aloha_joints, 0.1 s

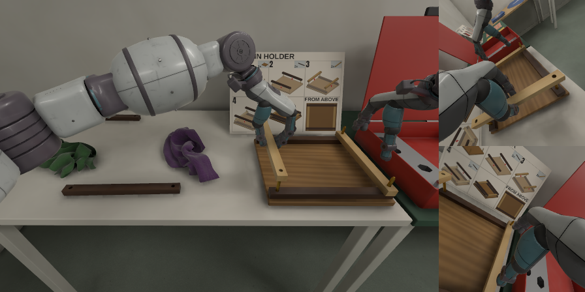R joints 151 74 -111 112 71 -62 46, 751 -418 114, 1 0 -100, 100 -6 1, 119, tips 22 -12 152, 30 128 154, 6 128 155. L joints 123 21 -78 87 102 -68 -27, 753 -144 104, -1 0 -100, 1 100 0, 18, tips 21 -38 153, 30 -76 154, 6 -77 154. Torso joints 267. Base. Head 0 35. Camera 270 0 431, 81 0 -58, 0 -100 0
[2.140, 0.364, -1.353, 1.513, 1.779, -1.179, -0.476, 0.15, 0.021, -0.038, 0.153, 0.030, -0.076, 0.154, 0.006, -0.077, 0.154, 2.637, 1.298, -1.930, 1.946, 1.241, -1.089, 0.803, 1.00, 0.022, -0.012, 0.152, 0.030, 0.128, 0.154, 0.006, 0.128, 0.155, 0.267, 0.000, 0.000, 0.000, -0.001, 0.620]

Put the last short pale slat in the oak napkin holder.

[2.131, 0.367, -1.369, 1.514, 1.775, -1.162, -0.483, 0.03, 0.023, -0.060, 0.146, 0.029, -0.061, 0.149, 0.006, -0.069, 0.151, 2.637, 1.297, -1.930, 1.946, 1.241, -1.089, 0.803, 1.00, 0.021, -0.012, 0.153, 0.030, 0.128, 0.154, 0.006, 0.128, 0.155, 0.267, 0.000, 0.000, 0.000, 0.001, 0.619]
